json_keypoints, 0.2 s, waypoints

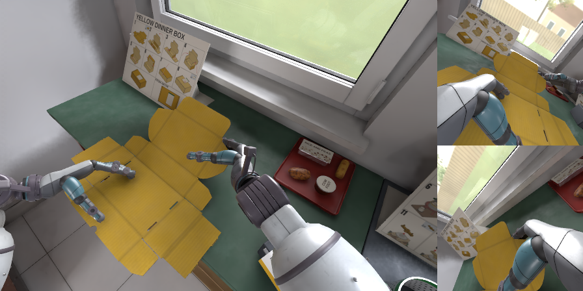R 906 214 874, 13 95 -29, 89 -24 -38, 119, tips 22 -14 152, 30 123 155, 6 130 154. L 692 403 802, 11 -86 -50, -99 -14 2, 119, tips 21 13 152, 30 -130 154, 7 -129 154. Base. Camera 551 49 1347, 61 23 -76, 42 -91 6
{"right": {"points": [890.9, 100.0, 909.2, 843.9, 230.2, 900.6, 968.2, 197.3, 847.7], "thumb": [22.0, -14.3, 151.7], "index": [30.0, 123.2, 155.1], "middle": [5.8, 130.3, 154.5]}, "left": {"points": [678.6, 505.8, 861.4, 623.6, 392.7, 803.0, 761.1, 412.8, 800.0], "thumb": [21.0, 13.4, 151.7], "index": [29.9, -129.7, 153.6], "middle": [7.1, -128.9, 154.4]}, "base": [0.0, 0.0, 0.000]}

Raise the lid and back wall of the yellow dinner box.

{"right": {"points": [862.6, 105.0, 952.4, 816.1, 235.2, 944.3, 940.8, 203.1, 893.7], "thumb": [21.9, -14.2, 152.1], "index": [30.2, 118.4, 156.6], "middle": [5.7, 130.2, 154.5]}, "left": {"points": [680.8, 504.1, 851.8, 622.9, 390.9, 796.6, 759.9, 410.1, 787.6], "thumb": [21.1, 13.1, 151.6], "index": [29.9, -129.6, 153.6], "middle": [-0.5, -122.5, 155.5]}, "base": [-0.2, -0.2, 0.000]}
